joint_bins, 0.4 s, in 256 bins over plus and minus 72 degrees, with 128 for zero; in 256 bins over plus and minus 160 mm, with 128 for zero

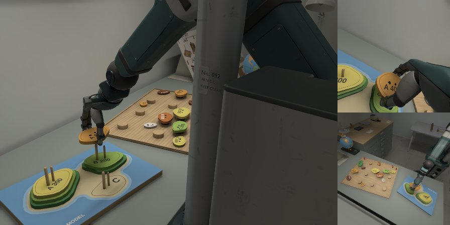R joints -86 36 97 9 10, 81 635 137, -10 4 -99, 20 98 1, 71, tips 16 6 125, 21 92 126, 4 93 125. Torso joints 598. Base. Camera -355 2 541, 71 58 -40, 64 -77 3

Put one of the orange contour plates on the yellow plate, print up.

129 128 128 128 128 149 128 128 128 128 128 128 128 128 128 128 94 126 141
